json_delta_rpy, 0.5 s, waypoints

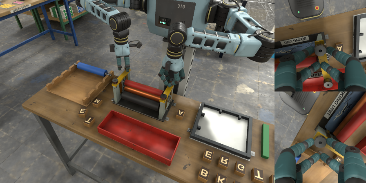R 411 -130 963, 0 0 -100, 80 59 -1, 24, tips 18 -20 131, 19 20 132, -19 7 127, -19 -8 128. L 414 112 963, 0 0 -100, 19 98 0, 24, tips 19 20 131, 19 -20 131, -19 -7 127, -19 8 127. Base. Camera 1025 273 1469, -65 -35 -67, -46 89 -1

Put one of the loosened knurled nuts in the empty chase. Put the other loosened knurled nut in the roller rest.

{"right": {"position": {"x": -21.8, "y": -1.3, "z": -0.1}, "rotation": {"roll": 0.0, "pitch": -0.1, "yaw": -69.4}, "grip": 0.29, "thumb": {"thumb_x": 0.0, "thumb_y": -4.4, "thumb_z": 0.0}, "index": {"index_x": 0.0, "index_y": 4.5, "index_z": -1.1}, "middle": {"middle_x": 0.0, "middle_y": 15.9, "middle_z": 3.3}, "ring": {"ring_x": 0.0, "ring_y": -14.8, "ring_z": 3.3}}, "left": {"position": {"x": -15.8, "y": -15.6, "z": -0.2}, "rotation": {"roll": -0.1, "pitch": 0.1, "yaw": -69.6}, "grip": 0.29, "thumb": {"thumb_x": 0.0, "thumb_y": 4.4, "thumb_z": 0.0}, "index": {"index_x": 0.0, "index_y": -5.0, "index_z": 0.0}, "middle": {"middle_x": 0.0, "middle_y": -16.0, "middle_z": 3.4}, "ring": {"ring_x": 0.0, "ring_y": 14.8, "ring_z": 3.3}}, "base": {"forward": 0.1, "left": 0.0, "turn_left": 0.0}}
